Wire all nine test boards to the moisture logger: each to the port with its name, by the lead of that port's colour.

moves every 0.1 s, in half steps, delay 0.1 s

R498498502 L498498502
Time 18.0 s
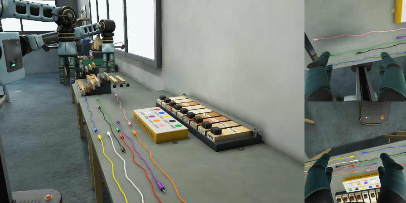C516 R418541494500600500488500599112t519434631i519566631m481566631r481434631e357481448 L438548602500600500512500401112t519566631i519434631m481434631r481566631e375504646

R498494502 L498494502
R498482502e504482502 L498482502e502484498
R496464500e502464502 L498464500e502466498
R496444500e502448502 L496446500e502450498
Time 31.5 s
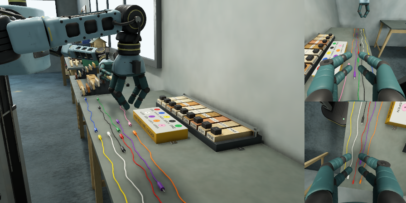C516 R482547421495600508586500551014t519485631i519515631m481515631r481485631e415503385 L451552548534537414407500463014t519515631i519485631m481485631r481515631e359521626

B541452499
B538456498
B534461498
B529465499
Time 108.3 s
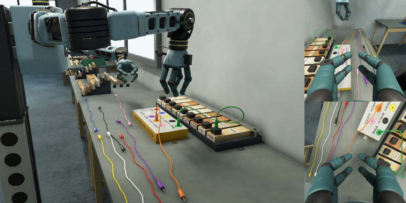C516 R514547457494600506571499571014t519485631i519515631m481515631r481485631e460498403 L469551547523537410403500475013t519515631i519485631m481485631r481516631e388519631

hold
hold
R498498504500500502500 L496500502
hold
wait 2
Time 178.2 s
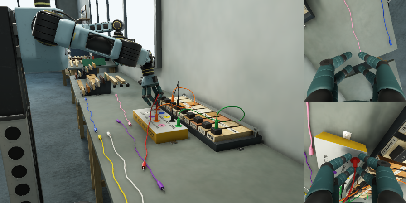C516 R498585555519595477577501564014t519485631i519515631m481509630r481491630e473519494 L446547644499600491400500508013t519515631i519485631m481485631r481516631e370499649

hold
Rr500511495
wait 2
Rm500508501r500493501
R498494498m500509501r500492501
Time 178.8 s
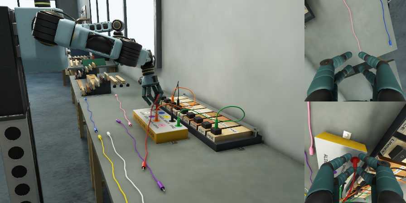C516 R498584555519596477577500564014t519485631i519515631m481508630r481491631e473519493 L446547644499600492400500508013t519515631i519485631m481485631r481516631e370499649

R498484498m500510501r500491500e504486502
R498472498m500505501r500495500
R498446496m500501500r500499500
R498422496m500498500r500502500
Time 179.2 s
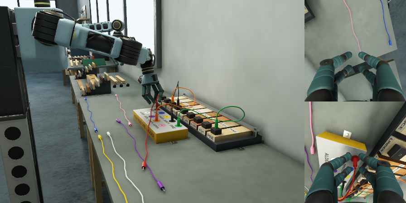C516 R498582556519596477577500564014t519485631i519515631m481517631r481483631e473517493 L446547644499600492400500508013t519515631i519485631m481485631r481516631e370499649

R498400496502500502500
R499388490504498504500 L501498494
R503380468505498507500e522448460 L508498477494496499500
R510380441509496507500e529436430 L519496452488494501500
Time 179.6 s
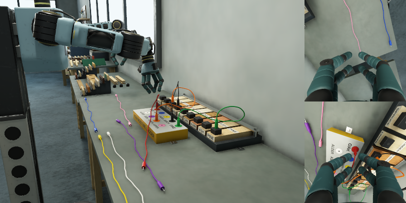C516 R498567555518596479577500564014t519485631i519515631m481516631r481485631e476512491 L446547644499600491400500508013t519515631i519485631m481485631r481516631e370499649

R515396407511496509500e530426398 L532494421476488502500
R519416381511496511500e520438371 L542492395466482501500
R521442363511496513500e507460360 L550492376456476498500
R522458355513496515500 L553492366450474497500
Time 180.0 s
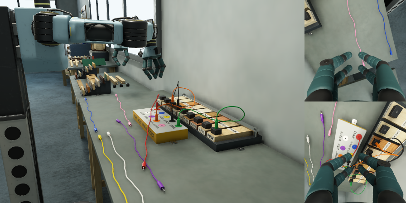C516 R500549543515598485575499566014t519485631i519515631m481515631r481485631e481501475 L451547633500598480400500502013t519515631i519485631m481485631r481516631e375500649

R520476349513496515500 L553494364444472495500
R522484347513496515500 L555494365442470493500
R522494347513496515500 L553496366441468488500
R522498347513496515500 L553498366441468486500e511528495
